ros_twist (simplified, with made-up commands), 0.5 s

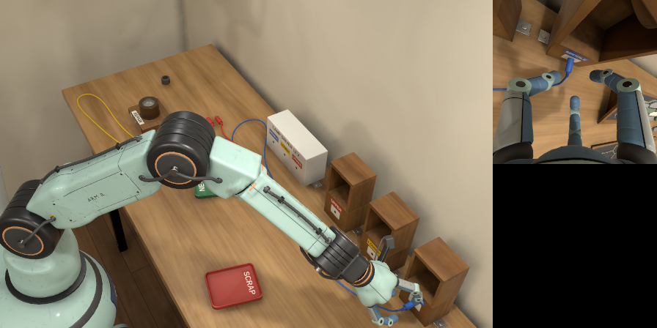R 584 -428 83, 57 -28 -77, -20 -96 20, 50, tips 0 -33 146, 30 17 147, -28 16 147. Base. Camera -18 -844 1155, 35 62 -71, 87 -49 -1

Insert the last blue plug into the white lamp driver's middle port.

twist: {linear: {x: -0.019, y: 0.160, z: 0.011}, angular: {x: 0.20, y: -0.13, z: -0.54}}
gripper: {position: 0.050}
thumb: {thumb_x: 0.000, thumb_y: 0.000, thumb_z: 0.000}
index: {index_x: -0.001, index_y: -0.002, index_z: 0.000}
middle: {middle_x: 0.000, middle_y: 0.000, middle_z: 0.000}
cmd_vel: {linear: {x: 0.000, y: 0.000}, angular: {z: 0.000}}
